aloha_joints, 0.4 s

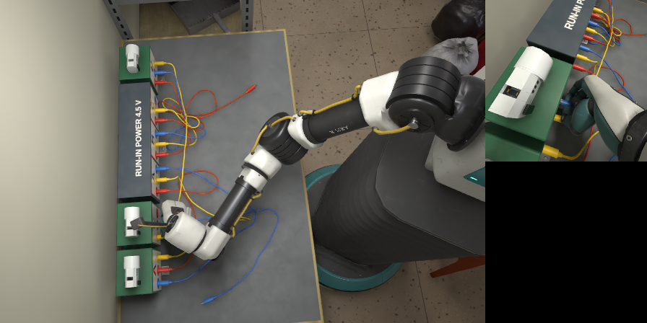R joints 7 35 75 9 -89 156, 366 -585 36, 45 -19 -87, -83 -44 -34, 0, tips 15 38 105, 18 57 108, 7 45 62, -10 43 55, -22 41 51. Torso joints 418. Base. Camera 389 -332 1094, -26 -12 -96, -42 91 0
[0.127, 0.605, 1.304, 0.154, -1.557, 2.721, 0.00, 0.015, 0.038, 0.105, 0.018, 0.057, 0.108, 0.007, 0.045, 0.062, -0.010, 0.043, 0.055, -0.022, 0.041, 0.051, 0.418, 0.000, 0.000, 0.000]

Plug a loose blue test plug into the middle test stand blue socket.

[0.189, 0.601, 1.234, 0.135, -1.534, 2.684, 0.00, 0.021, 0.062, 0.088, 0.024, 0.032, 0.088, 0.007, 0.045, 0.063, -0.010, 0.042, 0.056, -0.021, 0.041, 0.051, 0.418, 0.000, 0.000, 0.001]
